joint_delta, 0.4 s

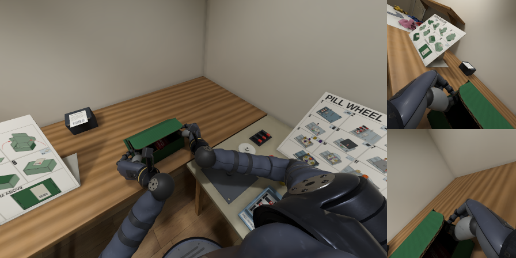R joints 19 45 -47 128 -22 -72 148, 546 -189 104, 80 48 -37, 51 -86 0, 0, tips 17 38 124, 18 51 125, 6 45 63, -10 43 56, -22 42 51. L joints 19 2 -58 111 -56 -99 139, 514 20 105, 90 -23 -36, -24 -97 0, 0, tips 16 -38 124, 17 -52 125, 6 -45 62, -11 -42 56, -22 -42 51. Torso joints 619. Base. Head -28 45. Camera 121 -39 553, 62 -33 -71, -47 -88 0

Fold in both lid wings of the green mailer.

R497502497497504511498501t502515494i501487494m500500500r500500500l500500500 L495504499497506508504500t500486495i503514494m500500500r500500500l500500500 B500500500
